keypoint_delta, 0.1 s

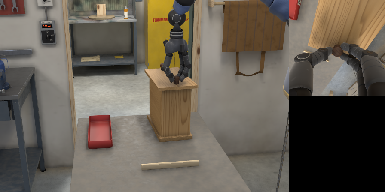R 137 490 1597, 1 100 -2, 85 0 52, 19, tips 0 -22 177, 15 19 178, -15 19 178. Base. Camera 797, 0 34 94, 100 1 0

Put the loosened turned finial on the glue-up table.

R501499501520500500480501499t500510497i500496498m500495498 B500500500
